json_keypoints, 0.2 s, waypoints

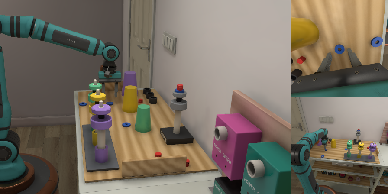R 495 298 882, 0 0 -100, -87 -50 0, 50. Base. Camera 1163 -1150 1436, -29 90 -33, 95 32 4
{"arm": {"points": [494.8, 297.7, 1001.8, 525.4, 315.0, 881.8, 464.4, 280.0, 881.8]}, "base": [0.0, 0.0, 0.000]}

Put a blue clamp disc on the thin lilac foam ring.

{"arm": {"points": [494.1, 300.8, 995.6, 524.4, 318.9, 875.7, 463.5, 283.9, 875.6]}, "base": [-0.1, 0.2, 0.000]}
